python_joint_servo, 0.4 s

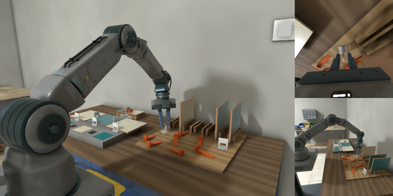R joints -7 53 -1 71 -11 67 -40, 657 28 874, -16 -20 -97, 78 -63 0, 24. Torso joints 504. Base. Camera -132 -457 1202, 78 59 -21, 60 -80 -2
arm.servo_j([-0.122, 0.922, -0.012, 1.240, -0.190, 1.175, -0.689])
arm.gripper.move(0.024)
torso.move(0.504)
base.move(0.000, 0.000, 0.000)

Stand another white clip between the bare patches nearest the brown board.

arm.servo_j([-0.122, 0.932, -0.012, 1.242, -0.191, 1.161, -0.688])
